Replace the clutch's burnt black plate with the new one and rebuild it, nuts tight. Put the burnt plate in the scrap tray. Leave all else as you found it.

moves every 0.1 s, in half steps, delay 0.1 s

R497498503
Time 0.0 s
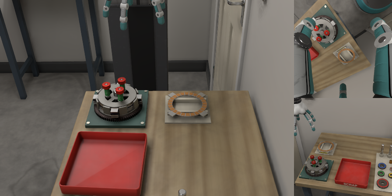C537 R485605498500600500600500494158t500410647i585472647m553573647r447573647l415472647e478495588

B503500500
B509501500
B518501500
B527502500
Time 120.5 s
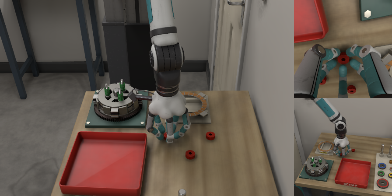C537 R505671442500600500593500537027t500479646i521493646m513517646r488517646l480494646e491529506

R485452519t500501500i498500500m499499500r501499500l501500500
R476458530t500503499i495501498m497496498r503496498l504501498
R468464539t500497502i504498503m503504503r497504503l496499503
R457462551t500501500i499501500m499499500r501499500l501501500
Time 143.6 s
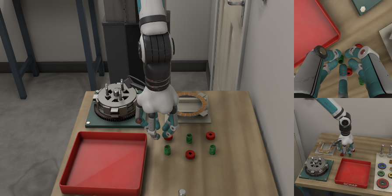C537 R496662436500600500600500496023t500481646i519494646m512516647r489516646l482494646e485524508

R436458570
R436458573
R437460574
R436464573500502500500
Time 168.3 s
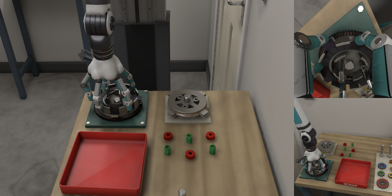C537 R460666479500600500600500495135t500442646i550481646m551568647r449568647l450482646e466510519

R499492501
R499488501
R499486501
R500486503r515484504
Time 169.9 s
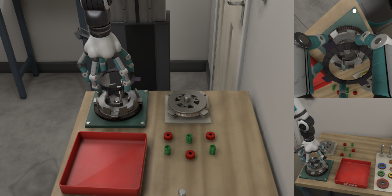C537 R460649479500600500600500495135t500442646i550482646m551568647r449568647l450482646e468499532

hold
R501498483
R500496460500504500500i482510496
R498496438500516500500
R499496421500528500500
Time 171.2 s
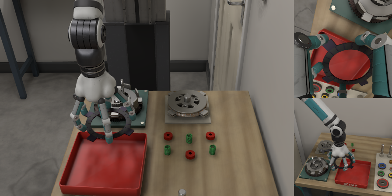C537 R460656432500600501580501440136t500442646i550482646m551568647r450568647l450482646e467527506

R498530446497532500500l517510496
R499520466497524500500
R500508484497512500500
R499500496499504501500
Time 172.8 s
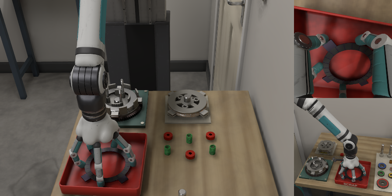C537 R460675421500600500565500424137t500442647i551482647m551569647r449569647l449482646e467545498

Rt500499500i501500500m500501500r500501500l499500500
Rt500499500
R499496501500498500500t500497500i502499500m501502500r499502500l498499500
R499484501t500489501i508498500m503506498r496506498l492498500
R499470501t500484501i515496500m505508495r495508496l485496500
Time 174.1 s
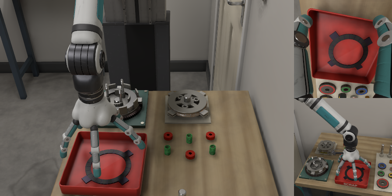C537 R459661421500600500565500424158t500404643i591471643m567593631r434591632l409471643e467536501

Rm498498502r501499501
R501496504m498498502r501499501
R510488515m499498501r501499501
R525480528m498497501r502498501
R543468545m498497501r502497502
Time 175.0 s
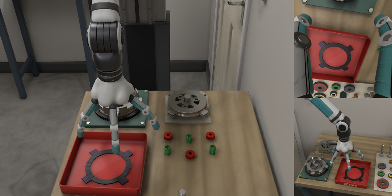C537 R472653433499600500565500424158t500404644i591471643m563587635r437587635l409470643e474521509

R568476571m498498503r502498503
R569488572m498498503r502498503
R571496574m498497503r502498503
R572498572500498500500m498497502r502497502
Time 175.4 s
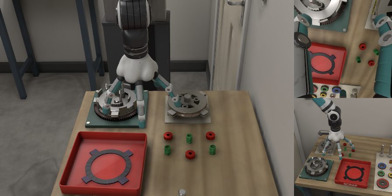C537 R490647450500600500566500425158t500404644i591471643m561585638r439584639l409470643e483509520

R571500571m498497502r502497502
R569510572501498499500m498497502r502497502
R567518572m498497502r502497502
R564522566m498497502r502497502
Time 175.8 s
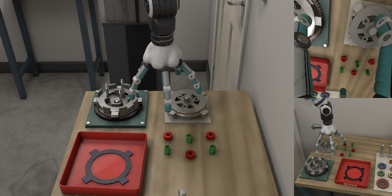C537 R504649464499600500567500425158t500404644i591471643m559582640r441581641l409470643e489505525

R559524560r502498502
R544520547m498498502
R528512531
R512506516
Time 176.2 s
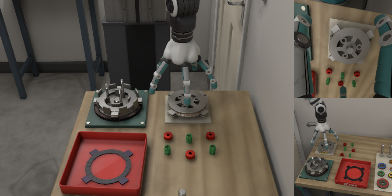C537 R518654477499600500567500426158t500404644i591471643m557579642r444578643l409470643e498505528

hold
hold
hold
hold
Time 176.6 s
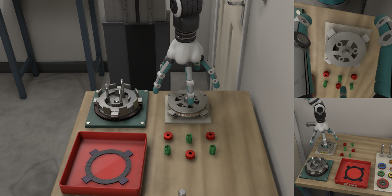C537 R519655478500600500567500426158t500404644i591471643m556578643r444578643l409470643e498505528

Rl499500500
Rt500501501i504498498m500499501r500499501l496499498
Rt500503502i512496494m499497502r502497502l491497495
Rt500505503i518494489m497496503r503496503l486495491
Rt500505502m497496503r503495503l482494488
Ri511496491m498497502
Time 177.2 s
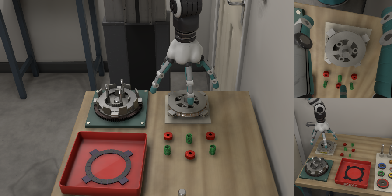C537 R519655478500600500567500426158t500408646i607465634m554575646r446575646l395466635e498505528

Rr501498501
hold
Rl499500499
R499502501
R499516501
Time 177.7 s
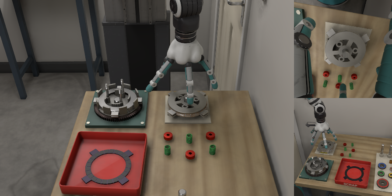C537 R519655478500600500567500426158t500410646i612463630m553573647r447573647l388464630e498506527

R499534499
R499550499
R499556501
R499550501
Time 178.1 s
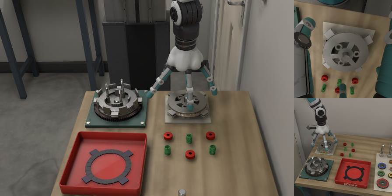C537 R519664477500600501567501426158t500410646i612463629m553573647r447573647l387464629e501512521

R497542503
R497530503
R499518501
R499508501
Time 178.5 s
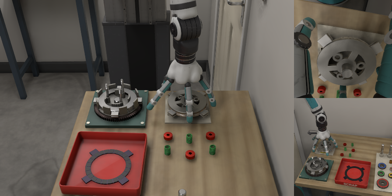C537 R519672477500600501567501426158t500410646i612463629m553573647r447573647l387464629e502517518

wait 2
Rt500503500m498498500r501498500
Rt500506500m497495500r503496500
Rm497496500r503496500
Rt500504500m498497500r503496500
Rt500503500m497497500r503496500
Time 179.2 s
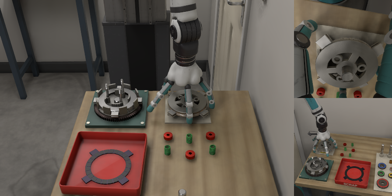C537 R519673477500600500567500426153t500416647i612463629m550568647r450568647l387464629e502518517

Rt500503500m497497500
Rt500503500m498497500r503497500
Rt500503500m498497500r503497500
Rt500503500m498497500r502497500
Rt500503500m498497500r502497500
Rt500503500m501501500r499501500
Rt500503500r499501500
Rt500503500
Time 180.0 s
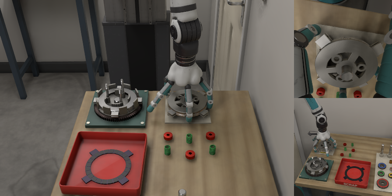C537 R519673477500600500567500426140t500426647i612463629m547565647r454564647l387464629e502518517

Rt500503500
Rm500501500
Rt500502500
hold
Rm501500500
Rt500501500m501500500
hold
Rm500501500
Rt500499500m499499500r501499500
Rt500504501i497501503m496495501r504495501l503501503
Rt500509501i494502505m493491502r507491502l506502505
Rt500513501m492489502r508489502
Ri494502505l506502505
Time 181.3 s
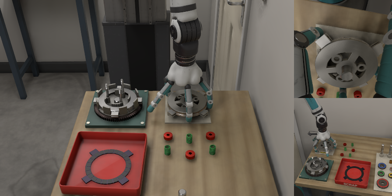C537 R519673477500600500567500426133t500429647i609464633m545562648r456561647l391465632e502518517

Ri494502505r507490501l506502505
Rt500512500i494502505l506502505
Ri494502504l506502504
Ri494502504l506502504
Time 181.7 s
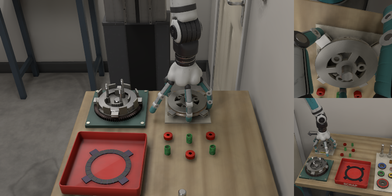C537 R519673477500600500567501426132t500429647i603466637m545562648r456561647l397467637e502518517

Ri494502504l507502504
Ri493502504l507502504
R500496503
Rl505502503
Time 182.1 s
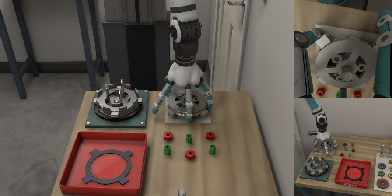C537 R519673477500600500567501426132t500430647i596468642m545562648r456561647l404469642e503518517

R499492501i497501501l504501502
R499490501499498499500
R499486501i497501501
R497480503
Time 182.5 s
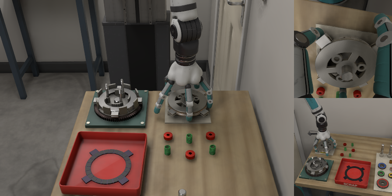C537 R519672478500600500567500426132t500429647i591470644m545562648r456561647l409471645e502517518

R493470501
R487460501
R476454503
R463452503500496500500
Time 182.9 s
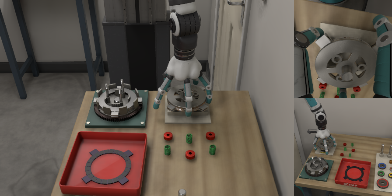C537 R518666477500600500567500426132t500429647i590470645m545562648r456561647l410471645e499511521

R453450501500490500500
R445448501500482500500
R439446503500474500500
R433448503500468500500
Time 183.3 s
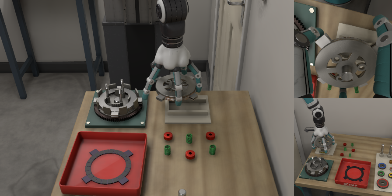C537 R508657478500600500573500432132t500429647i590470645m545562648r456561647l410471645e493505526

R428456503500464500500
R422468502499464501500
R418482504499466501500
R418494504500466500500
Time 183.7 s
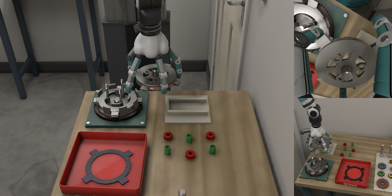C537 R491648478500600500590500456132t500429647i590470645m545562648r456561647l410471645e481498532

R416498502500464500500
R421498501500466500500
R433496503499468501500
R447498504500470503500r506490501l501501500
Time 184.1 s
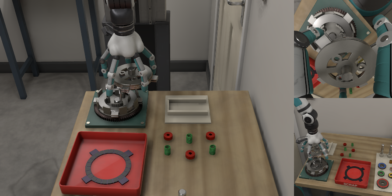C537 R475648478501600500597499478132t500429647i590470645m545562648r456561647l410471645e475498532

R456506502501480501500
R463514501500488500500
R477520501
R491522502
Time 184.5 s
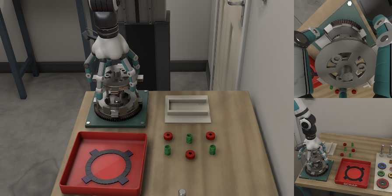C537 R464651478500600500600500495132t500429647i590470645m545562648r456560647l411471645e469500529

R497512503
hold
hold
R500496503
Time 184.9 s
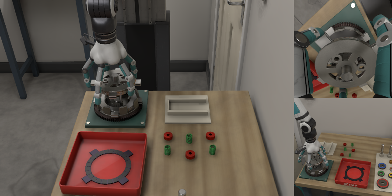C537 R464653479500600500600500495132t500429647i590470645m545562648r456560647l411471645e469502528

hold
R500500503
R499504501
R499508501
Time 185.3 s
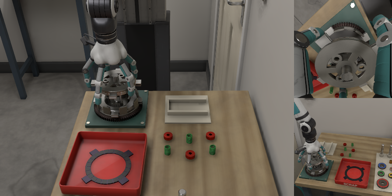C537 R464654479500600500600500495132t500429647i590470645m545562648r456560647l411471645e469502527

R499510501
R499512501
R499514501
R499518501
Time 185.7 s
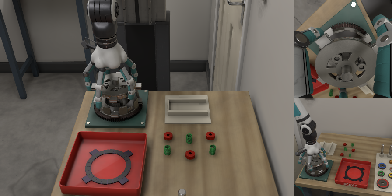C537 R464657479500600500600500495132t500429647i590470645m545562648r456560647l411471645e469504525

R499524501
R499526501
R499518501
R500512503
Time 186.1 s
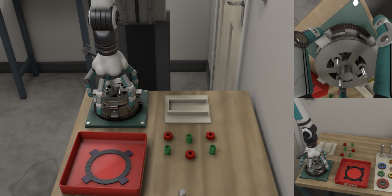C537 R464664478500600500600500495132t500429647i590470645m545562648r456560647l411471645e468508520

R500510503
R500510503
R499510501
R499508501
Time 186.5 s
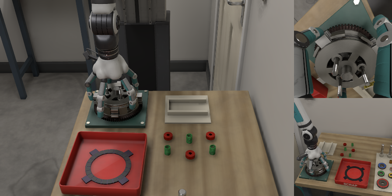C537 R464667478500600500600500495132t500429647i590470645m545561648r456560647l411471645e468510518

hold
R500500503
hold
hold
R500500503t500507501m496496501r504494501
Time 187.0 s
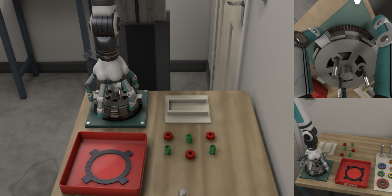C537 R464667478500600500600500495132t500429647i590470645m545562648r456560647l411471645e468511518

Rt500501500m499499500r501499500
Rt500499500m500501500r500501500
R499500501m501501500r500501500
Rm501501500r500501500
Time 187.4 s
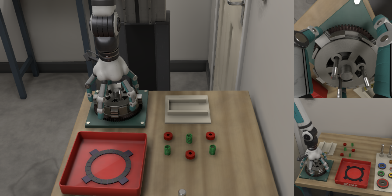C537 R464668478500600500600500495135t500427647i590470645m545562648r455561647l411471645e468511518

Rt500500501m501501500r499501500
Rt500496501i502500499m503503500r497504500l498499499
R499496501t500488500i511497494m505507500r494508500l489496494
R499484501t500485500i513496492m506508500r493510500l484495491
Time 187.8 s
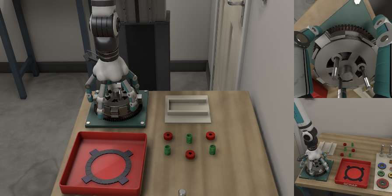C537 R464667478500600500600500495145t500422648i592470643m549566648r452565647l408470644e468511518

R500470503t500489499i516495489m504506499
R498456504t500495499i514496490l488496492
R497444503i510497493l491497492
R499440501t500499500i506498495m500501500l493497494
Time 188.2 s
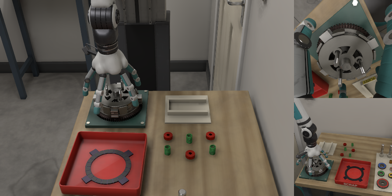C537 R464660479500600500600500495158t500411647i608465633m553572647r447573647l393466635e468507522

R499442501t500499500i503499498
R499452501
R499466501l499500499
R499482501
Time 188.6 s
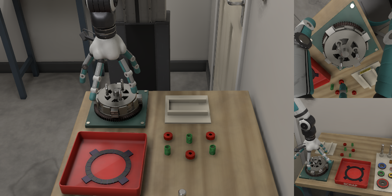C537 R464649478500600500600500495158t500410647i613464629m553573647r447573647l388463630e469500531

hold
hold
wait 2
Ri496501503l501500501
Ri488504510l510503508
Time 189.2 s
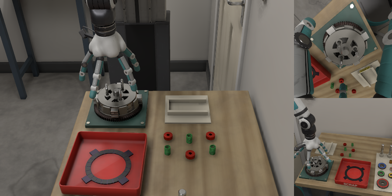C537 R464648478500600500600500495158t500410647i613464629m553573647r447573647l389464631e470499532

Ri479507514l519506513
Ri477507514l523507514
hold
hold
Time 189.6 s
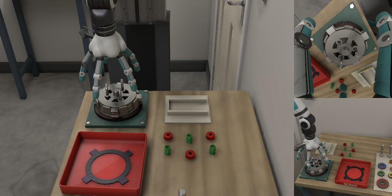C537 R464648478500600500600500495158t500410647i591470644m553573647r447573647l408470644e470499532

hold
hold
R509498492500498500500t500502500i497501500m499499500r501499500l503501500
R517498480t500505500i494502500m497496500r503496500l506502500
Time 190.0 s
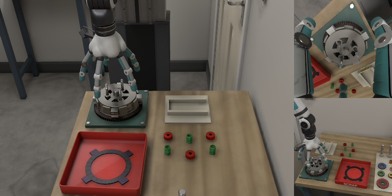C537 R465648478500600500600500495158t500411647i585472647m552572647r447572647l414472647e470499532

R521498473500498500500t500508500i492503500m495493500r505493500l508503500
R523498472t500510500i491503500m494492500r506492500l509503500
R524498473500496500500t500510500i490503500m494492499r506492499l510503500
R523498472500494500500t500508499i490503499m494492499r506492499l510503499
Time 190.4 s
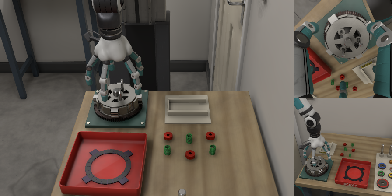C537 R470648471500600501600500497140t500422647i574476647m546563647r454563647l426476647e473501529

R523498472499492499500t500506499i490503499m494492499r506492499l510503499
R523498472499492499500t500505500i489504500m494491500r506492500l510503500
R523498472500492500500t500506500i489504500m494491500r506492500l510504500
R523498472500492500500t500507500i489504500m493491500r507491500l511504500
